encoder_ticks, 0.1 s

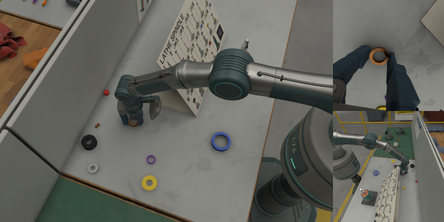R joints 15 87 43 -2 54 -105, 709 -184 12, -8 0 -100, -100 -2 8, 45. Torso joints 344. Base. Camera 591 341 1116, 1 -46 -89, -100 -2 1
2215,3037,2539,2031,2664,857,45,344,0,0,2048

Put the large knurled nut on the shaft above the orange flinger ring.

2215,2999,2586,2030,2660,858,36,344,0,0,2048
